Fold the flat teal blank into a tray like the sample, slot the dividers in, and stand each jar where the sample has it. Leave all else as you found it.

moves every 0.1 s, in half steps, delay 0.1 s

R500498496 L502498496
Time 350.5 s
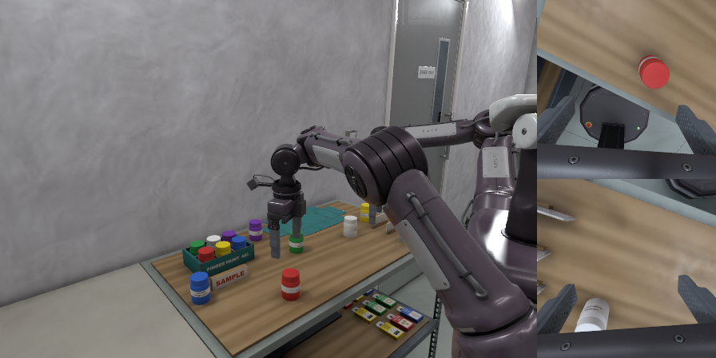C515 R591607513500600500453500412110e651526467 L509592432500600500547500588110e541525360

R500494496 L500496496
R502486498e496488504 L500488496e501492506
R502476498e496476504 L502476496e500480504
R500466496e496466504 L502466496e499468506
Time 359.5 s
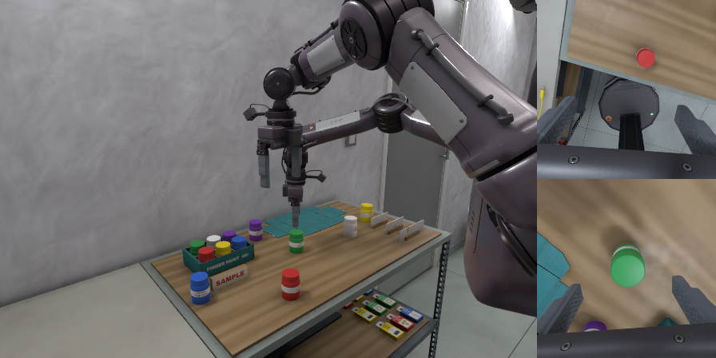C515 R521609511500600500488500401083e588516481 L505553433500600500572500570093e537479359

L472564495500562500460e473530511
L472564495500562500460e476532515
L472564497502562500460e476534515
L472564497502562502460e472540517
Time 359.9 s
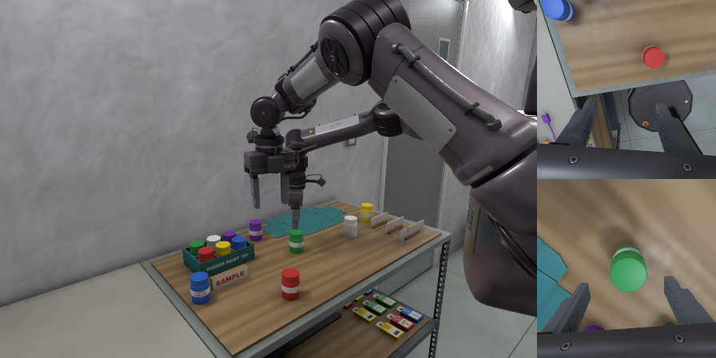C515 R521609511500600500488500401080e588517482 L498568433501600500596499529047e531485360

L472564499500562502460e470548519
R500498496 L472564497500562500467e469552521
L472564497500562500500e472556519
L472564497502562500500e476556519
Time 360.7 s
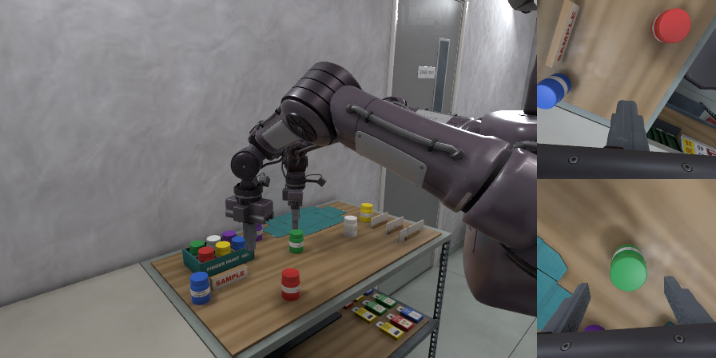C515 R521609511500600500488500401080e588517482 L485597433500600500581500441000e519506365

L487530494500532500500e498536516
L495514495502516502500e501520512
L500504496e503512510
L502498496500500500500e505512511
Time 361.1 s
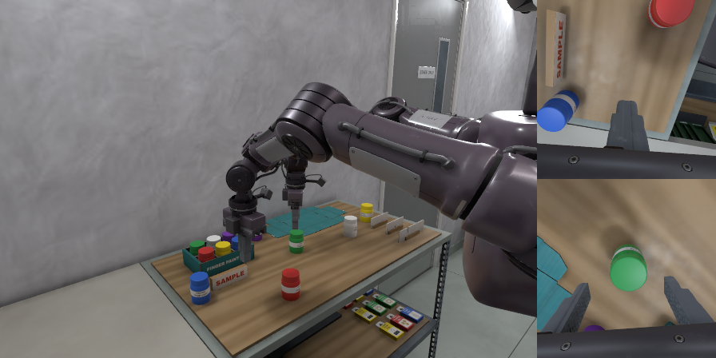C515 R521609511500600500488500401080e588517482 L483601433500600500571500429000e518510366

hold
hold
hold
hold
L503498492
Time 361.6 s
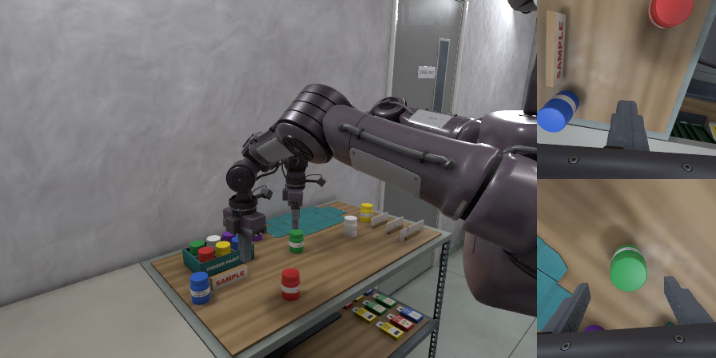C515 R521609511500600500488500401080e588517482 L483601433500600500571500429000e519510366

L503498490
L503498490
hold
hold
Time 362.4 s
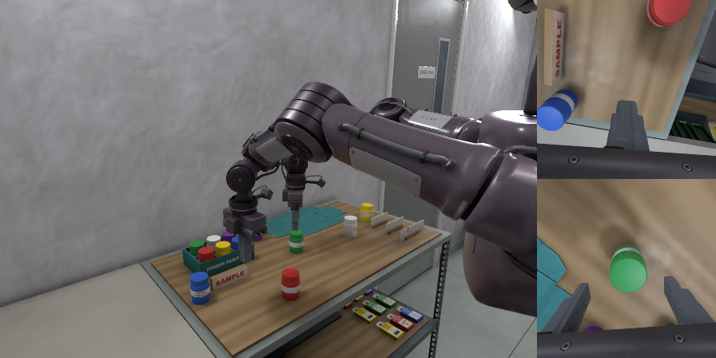C515 R521613510500600500488500401080e588520482 L483601432500600500571500429000e518510366

R504544496500500500462
R501526494
hold
hold
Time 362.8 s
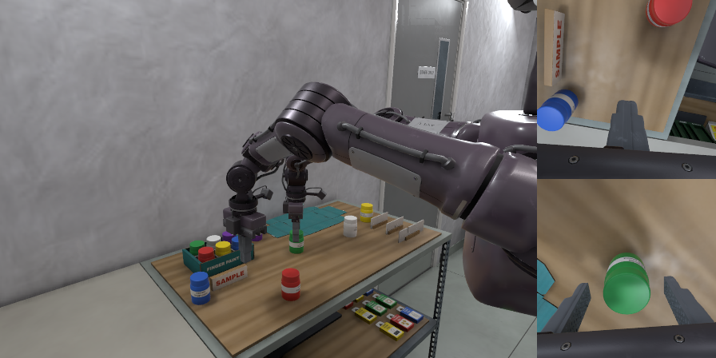C515 R521621510500600500488500401066e587524482 L483601432500600500571500429000e518510365

hold
L502498496
R502494496
R505474489500500500493
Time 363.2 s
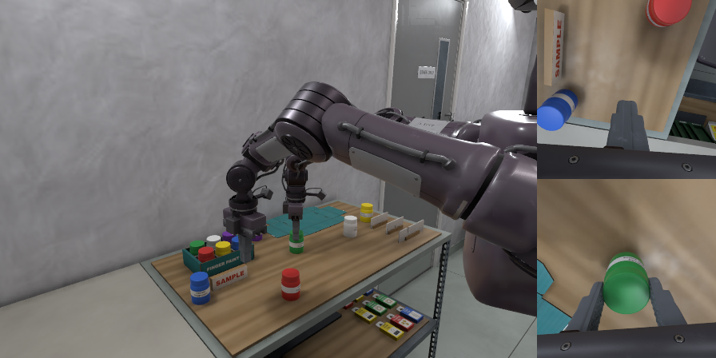C515 R521621510500600500488500401047e587524482 L483601432500600500571500429000e518510366

R507456473
R516462433
R524482398
R528492380e527490511
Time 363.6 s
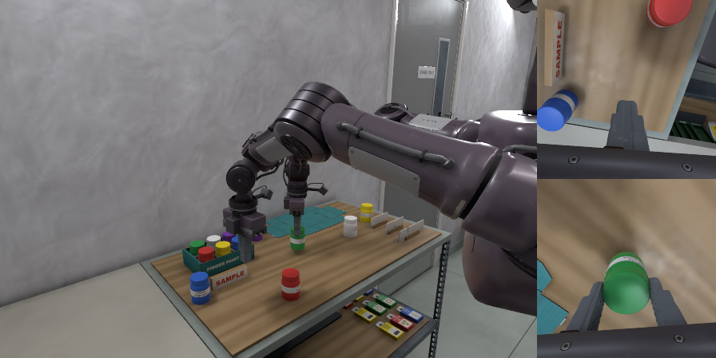C515 R523615501500600500488500401047e594520486 L483601432500600500571500429000e518510365

R526496378e517492506
R526498378e506500503
R526498380e498500500
R526498380e487502494
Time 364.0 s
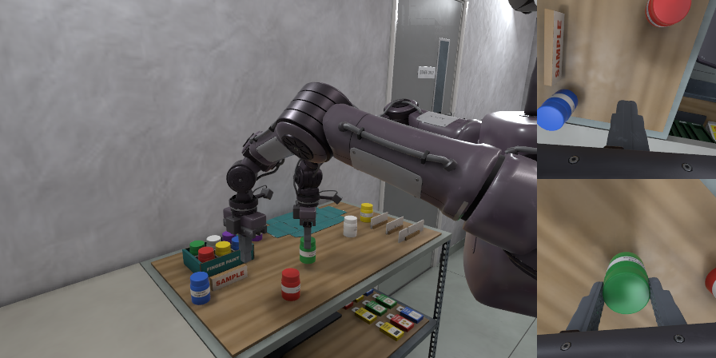C515 R529614475500600501488501401047e598518487 L483601432500600500571500430000e518510366

R526500382e481500492
R524512400
R517522425
R509528459
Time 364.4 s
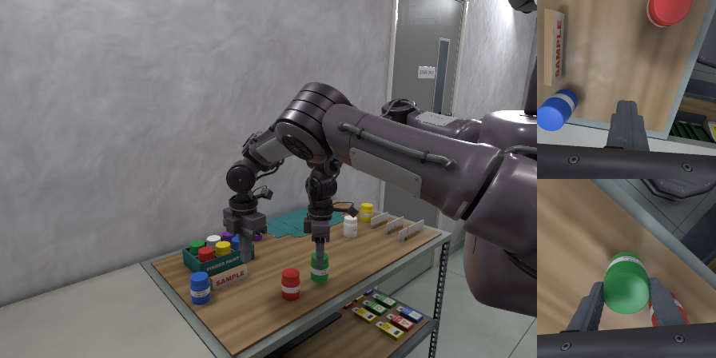C515 R534616452500600500488500401047e594520485 L484601432500600500571500429000e518510366

R504526486500500500523 L506500497
R502516498 L531500496500498500500
L555498496500496500500
L563496495500496500500
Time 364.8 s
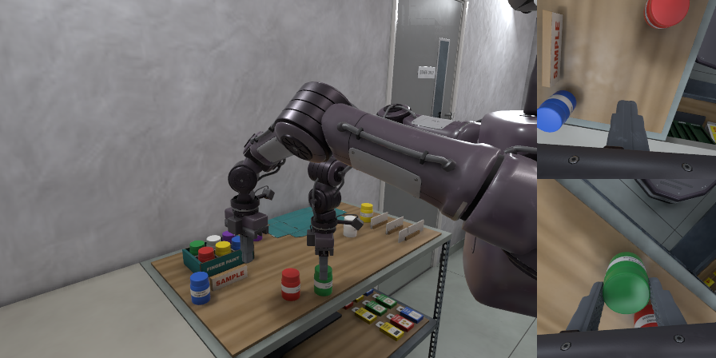C515 R535621449500600500488500401047e592522485 L488601432500600500572500430000e517508364

L557496495502496500500
L535498496502496500500
L511500495
hold
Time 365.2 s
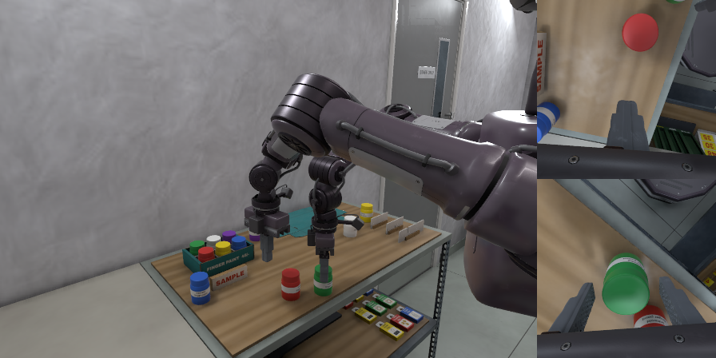C515 R535621449500600500488500401070e592522485 L497601432499600501574501432000e516507362

R500494498500500500510
R502470498
R506444503
R518438532e539468513
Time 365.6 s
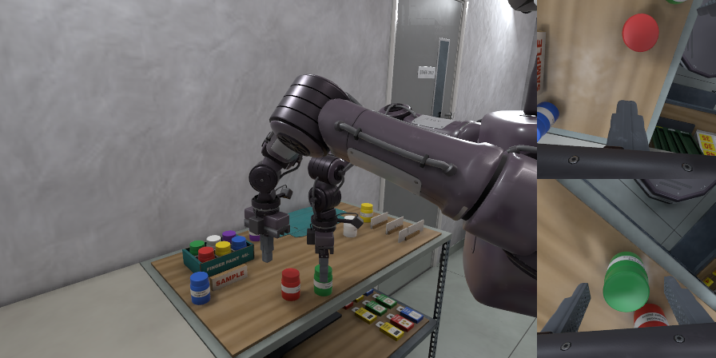C515 R535619449500600500488500401080e593521485 L497601432500600500574500432000e516507362

R532448568e560458517
R545470596e574472521
R552490609e582496524
R555502613e576508519
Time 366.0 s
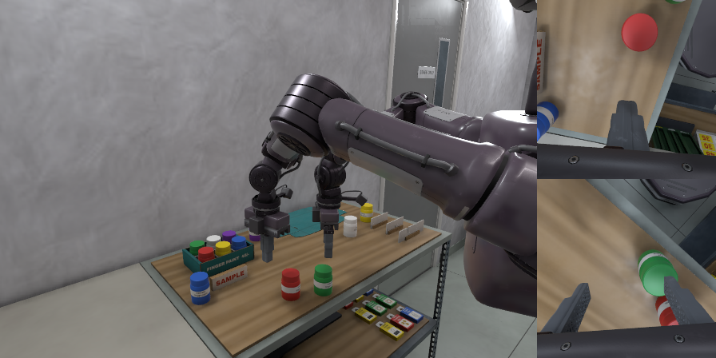C515 R541608463500600500488500401080e606514489 L497601432500600501574501432000e516507362

R555502613e571512514
R554500611e561514509
R554500611e556518506
R554500611
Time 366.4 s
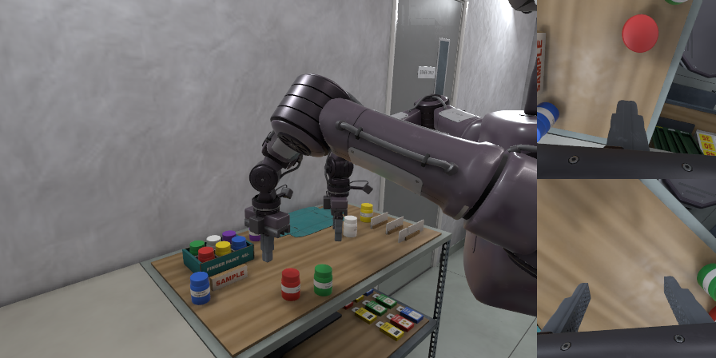C515 R554609491500600500488500401080e627517493 L497601432500600501574501432000e516507361

R555500613
R555500613
R556500611
R554500609e494500501
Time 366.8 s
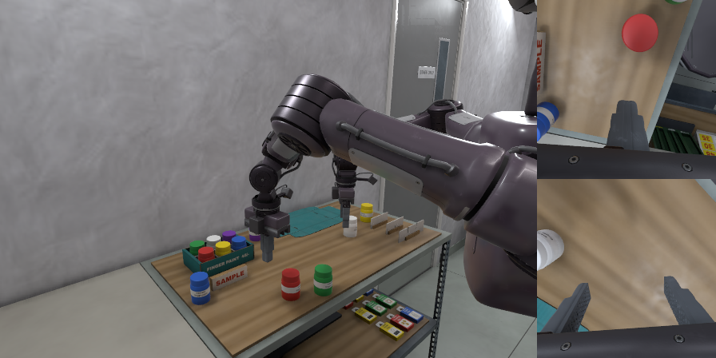C515 R566609517500600500488500401080e634521493 L497601432500600501574501432000e516507361

R550500604e482498502
R539498583e478498501
R528498558e476498501
R515496528
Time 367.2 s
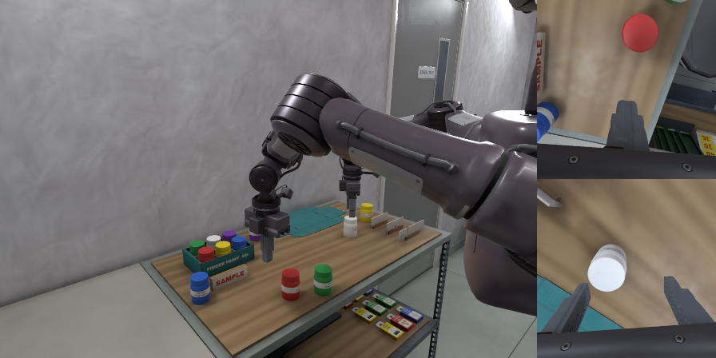C515 R576610538500600500488500401080e632520493 L497601432500600500574500432000e516507361

hold
R500498496
hold
hold
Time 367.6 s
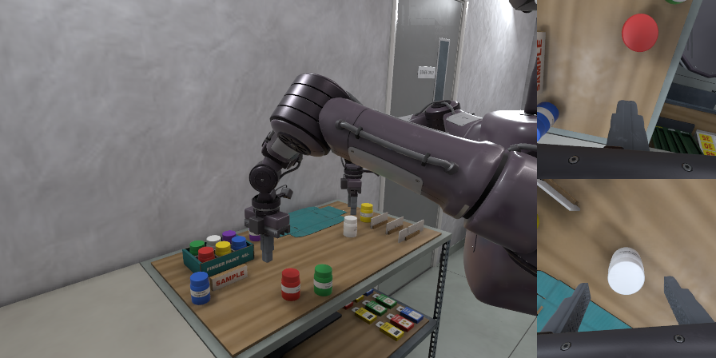C515 R577609541500600500488500401080e632520493 L497601432500600501574501432000e516507361

hold
hold
R500496496 L502498498
hold
hold
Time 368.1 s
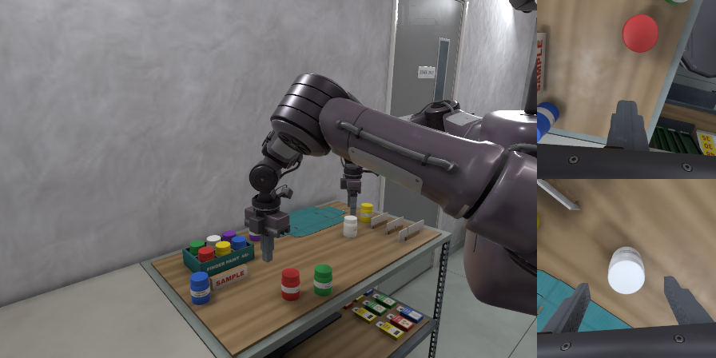C515 R576609541500600500488500401080e632520493 L497601433500600501574501432000e516507361

hold
R498522498
R496544500498500500500
R498552498e479526504
R500544498500500502462
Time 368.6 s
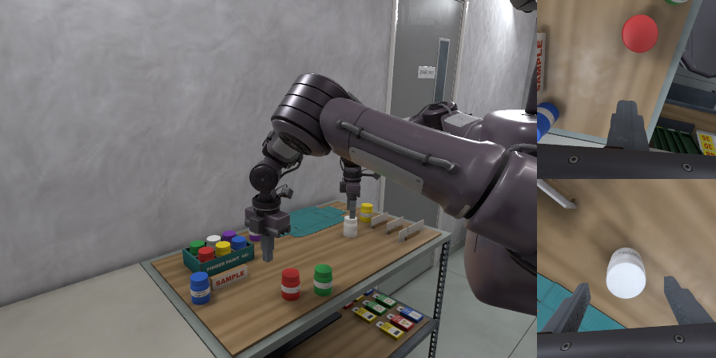C515 R576614541500600500488500401080e629522494 L497601432500600501574501432000e516507362

R502524496
R502504496
hold
hold
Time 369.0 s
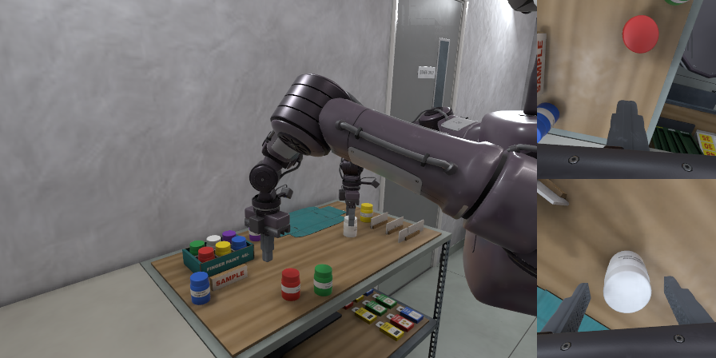C515 R576621541499600499488499401078e629525494 L497601433500600501574501432000e516507361

hold
hold
hold
R502494496
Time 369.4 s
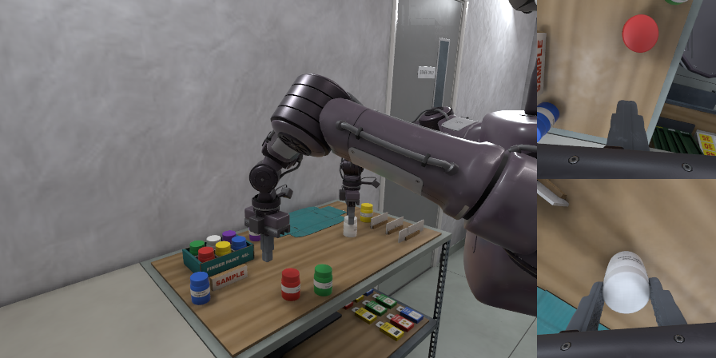C515 R576621541499600499488499401047e629525494 L497601433500600501574501432000e516507362

R507476491500500500492
R514458482
R540462454
R563478427 L503498494500500500500
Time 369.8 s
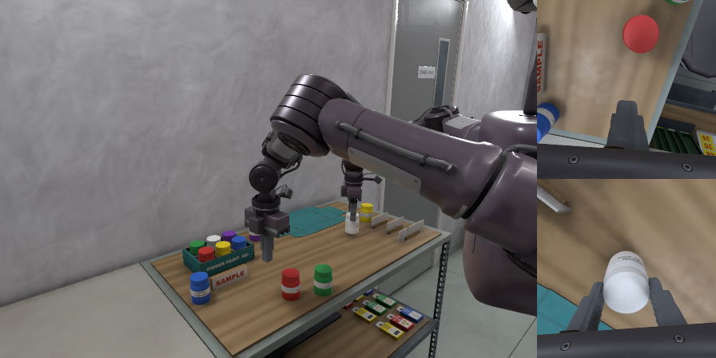C515 R578616539499600499488499401047e632524494 L497601433500600500574500432000e516507362

R576490414500500500500
R572498416500500500504 L502498496
R549500439
R528498465
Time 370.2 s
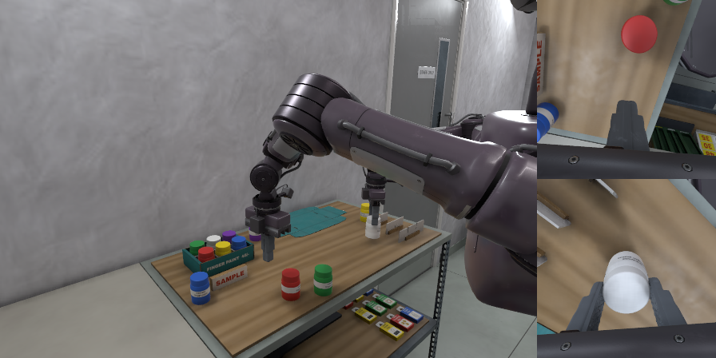C515 R594614521499600500488500401047e659533487 L498601432500600500574500432000e516507362

R518498480
R518498480e513494493 Le505504507
R521496478e515488494
R523496474e515488492 Le505502507
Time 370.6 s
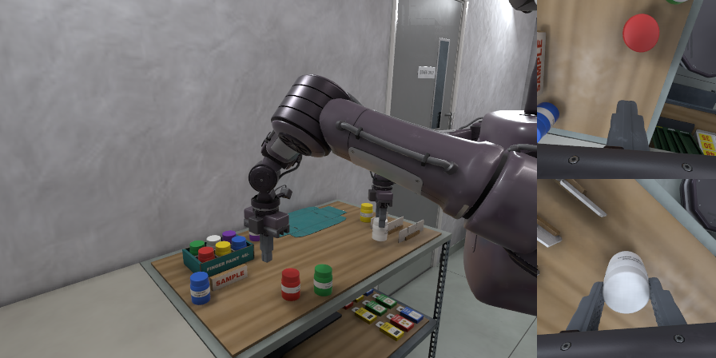C515 R598614517500600499488499401047e663533485 L497601433500600500574500432000e516507362

R521494476500500500500
R519496476
R519502476
R528518467
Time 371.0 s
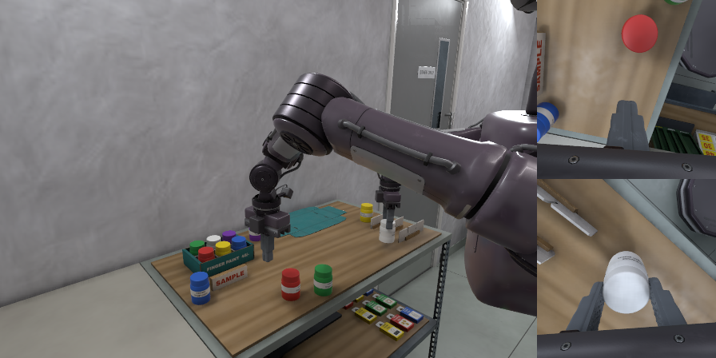C515 R602614513499600500488499401047e667532483 L497601432500600500574500432000e516507362

R530528467
R516526480
R505520493500500500523
hold
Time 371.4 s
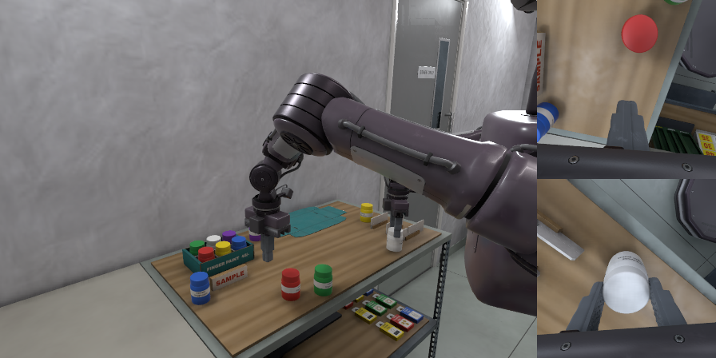C515 R606621508500600499488499401047e671532480 L497601432500600500574500432000e516507362

R500500498
hold
hold
hold
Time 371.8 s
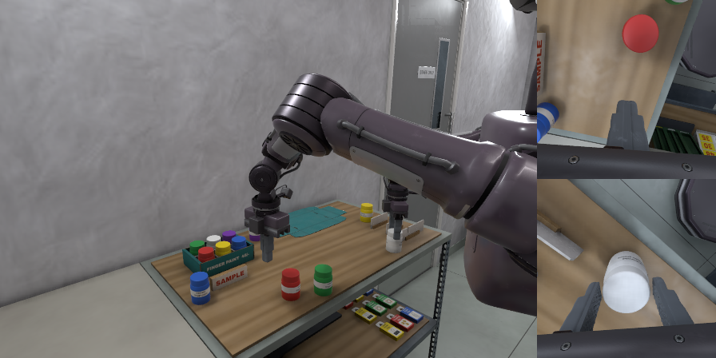C515 R606621508500600499488499401062e671532480 L497601433500600500574500432000e516507362

hold
hold
R500488498500500500482
R500464498
R502452502e498490502 Le503504506
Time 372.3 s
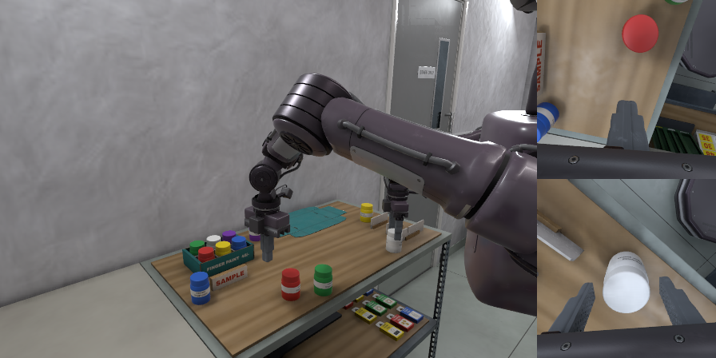C515 R606619508500600499488499401070e672532480 L497601433500600500574500432000e516507362

R501464508502496496500e489486507
R502478514503494494500e479486512
R500482518503494494500e476484513
R500482516503496494500e476478513 Le505502509
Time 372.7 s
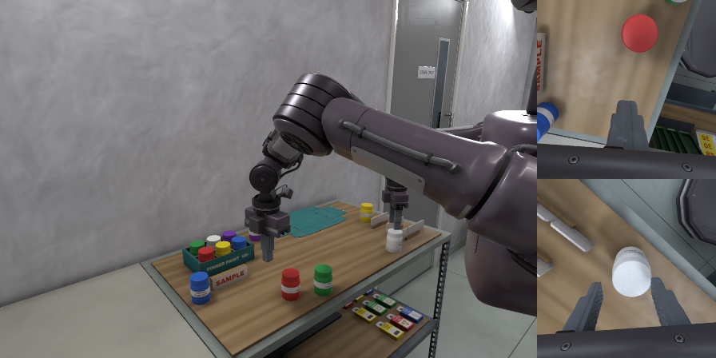C515 R606612511502600500490501400052e671529481 L497601432500600500574500432000e516507362

R500482514503496494500e477474511
R502482514503494494500e477478511
R502480518503494494500e472478513
R502486520503494492500e470482515
